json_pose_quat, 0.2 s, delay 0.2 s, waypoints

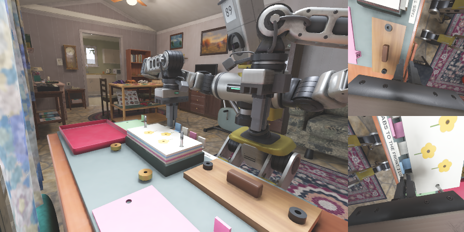R 385 -74 83, 0 0 -100, 100 2 0, 4. L 352 215 143, 0 0 -100, -100 -1 0, 12. Base. Camera 741 407 255, -59 -77 -24, -80 60 2
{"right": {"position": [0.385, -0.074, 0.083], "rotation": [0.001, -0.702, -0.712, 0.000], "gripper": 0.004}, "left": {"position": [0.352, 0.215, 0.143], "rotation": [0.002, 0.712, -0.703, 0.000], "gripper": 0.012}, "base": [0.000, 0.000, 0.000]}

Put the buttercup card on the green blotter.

{"right": {"position": [0.384, -0.076, 0.089], "rotation": [0.000, -0.704, -0.708, -0.050], "gripper": 0.000}}
